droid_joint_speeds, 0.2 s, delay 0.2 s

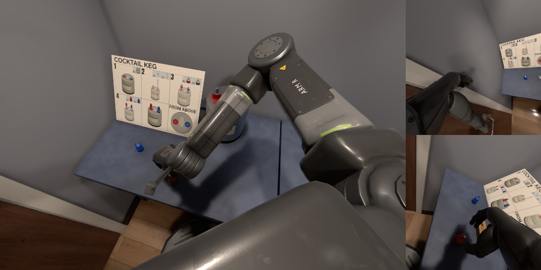R joints 88 20 -125 125 26 -67 106, 336 -12 97, 0 0 -100, 92 39 0, 44, tips 15 17 125, 24 76 125, 7 76 125, -10 40 66, -21 39 59. L joints 9 127 29 99 122 -82 24, 343 355 612, 0 0 -100, -100 0 0, 96, tips 15 12 123, 21 -106 124, 4 -106 125, -13 -107 122, -28 -104 102. Torso joints 377. Base. Head -23 54. Camera 58 -27 659, 53 -23 -81, -40 -92 0

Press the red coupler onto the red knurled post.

[-0.15, -0.06, -0.11, -0.13, -0.19, 0.04, 0.09, 0.62, 0.000, -0.005, 0.000, 0.000, 0.007, 0.000, 0.000, 0.000, 0.000, -0.005, -0.001, 0.000, 0.000, 0.000, 0.000, 0.00, 0.00, 0.00, 0.00, 0.00, 0.00, 0.00, 0.00, 0.000, 0.000, 0.000, 0.000, 0.000, 0.000, 0.000, 0.000, 0.000, 0.000, 0.000, 0.000, 0.000, 0.000, 0.000, 0.001, 0.000, 0.000, 0.00, 0.00, 0.00]
